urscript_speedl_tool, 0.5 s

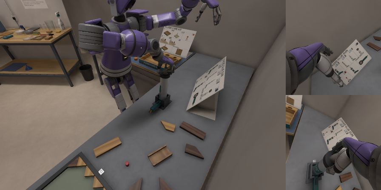R 129 459 711, 1 100 0, 96 0 30, 60, tips 16 9 125, 24 84 125, 6 85 125, -10 41 65. L 379 212 893, 0 100 0, -74 0 68, 96, tips 15 12 123, 21 -106 124, 4 -106 125, -13 -107 122. Base. Camera 1546, -2 67 74, 100 3 0

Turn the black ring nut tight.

speedl(in_tool([0.000, 0.000, 0.002, 0.01, 0.01, 1.08]), a=5) # right
rq_move(138) # right
set_thumb([-0.001, -0.005, 0.003]) # right
set_index([0.000, -0.004, -0.001]) # right
set_middle([-0.001, -0.003, 0.001]) # right
set_ring([0.000, 0.000, -0.008]) # right
speedl(in_tool([0.000, 0.000, 0.000, 0.00, 0.00, 0.00]), a=5) # left
rq_move(0) # left
set_thumb([0.000, 0.000, 0.000]) # left
set_index([0.000, 0.000, 0.000]) # left
set_middle([0.000, 0.000, 0.000]) # left
set_ring([0.000, 0.000, 0.000]) # left
set_base([0.000, 0.000, 0.000])
